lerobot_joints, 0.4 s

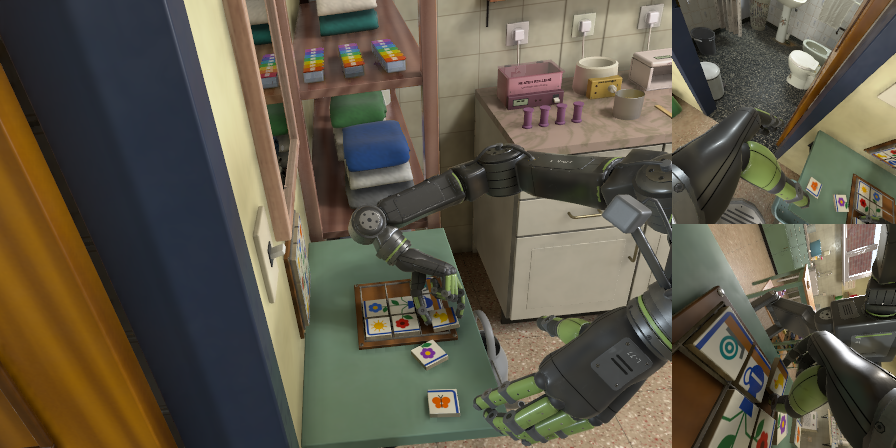R joints 64 62 -71 78 127 -114 -161, 368 -321 27, -4 59 -81, -99 10 13, 28, tips 14 17 124, 15 74 125, 7 45 63, -10 43 56, -22 42 51. L joints 108 39 -71 136 75 -94 155, 389 38 285, 29 -69 -66, -77 -58 27, 96, tips 15 12 123, 21 -106 124, 4 -106 125, -13 -107 122, -28 -104 102. Torso joints 397. Base. Camera 574 415 738, -3 -84 -54, -99 12 -12
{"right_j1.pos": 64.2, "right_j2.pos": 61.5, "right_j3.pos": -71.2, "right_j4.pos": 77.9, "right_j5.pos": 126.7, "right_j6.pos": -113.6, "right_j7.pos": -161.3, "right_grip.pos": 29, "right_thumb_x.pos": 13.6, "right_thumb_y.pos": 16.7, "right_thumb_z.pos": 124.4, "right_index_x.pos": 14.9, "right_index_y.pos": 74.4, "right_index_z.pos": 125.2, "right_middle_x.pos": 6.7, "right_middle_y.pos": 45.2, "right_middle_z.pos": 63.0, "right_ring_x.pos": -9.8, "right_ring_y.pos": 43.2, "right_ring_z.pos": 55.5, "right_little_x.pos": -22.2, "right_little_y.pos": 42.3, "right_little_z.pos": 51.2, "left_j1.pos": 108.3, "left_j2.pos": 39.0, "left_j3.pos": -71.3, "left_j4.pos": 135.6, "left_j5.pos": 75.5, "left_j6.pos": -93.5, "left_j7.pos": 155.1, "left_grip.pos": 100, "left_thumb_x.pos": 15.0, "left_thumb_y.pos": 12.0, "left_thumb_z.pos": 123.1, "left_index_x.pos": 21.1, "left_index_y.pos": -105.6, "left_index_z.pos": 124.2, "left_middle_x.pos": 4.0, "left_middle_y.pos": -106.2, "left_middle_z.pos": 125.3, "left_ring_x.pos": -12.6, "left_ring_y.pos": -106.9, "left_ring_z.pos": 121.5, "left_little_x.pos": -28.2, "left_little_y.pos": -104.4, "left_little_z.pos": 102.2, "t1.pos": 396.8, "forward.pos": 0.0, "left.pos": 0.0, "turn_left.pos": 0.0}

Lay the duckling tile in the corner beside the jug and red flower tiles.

{"right_j1.pos": 64.0, "right_j2.pos": 61.4, "right_j3.pos": -71.2, "right_j4.pos": 77.6, "right_j5.pos": 126.4, "right_j6.pos": -113.5, "right_j7.pos": -161.7, "right_grip.pos": 13, "right_thumb_x.pos": 15.7, "right_thumb_y.pos": 24.9, "right_thumb_z.pos": 123.0, "right_index_x.pos": 15.9, "right_index_y.pos": 66.5, "right_index_z.pos": 124.2, "right_middle_x.pos": 6.7, "right_middle_y.pos": 45.3, "right_middle_z.pos": 63.0, "right_ring_x.pos": -9.9, "right_ring_y.pos": 43.4, "right_ring_z.pos": 55.2, "right_little_x.pos": -21.8, "right_little_y.pos": 42.3, "right_little_z.pos": 51.2, "left_j1.pos": 108.3, "left_j2.pos": 39.0, "left_j3.pos": -71.3, "left_j4.pos": 135.6, "left_j5.pos": 75.5, "left_j6.pos": -93.5, "left_j7.pos": 155.0, "left_grip.pos": 100, "left_thumb_x.pos": 15.0, "left_thumb_y.pos": 12.0, "left_thumb_z.pos": 123.1, "left_index_x.pos": 21.1, "left_index_y.pos": -105.6, "left_index_z.pos": 124.2, "left_middle_x.pos": 4.0, "left_middle_y.pos": -106.2, "left_middle_z.pos": 125.3, "left_ring_x.pos": -12.6, "left_ring_y.pos": -106.9, "left_ring_z.pos": 121.5, "left_little_x.pos": -28.2, "left_little_y.pos": -104.4, "left_little_z.pos": 102.2, "t1.pos": 396.8, "forward.pos": 0.0, "left.pos": 0.0, "turn_left.pos": 0.0}
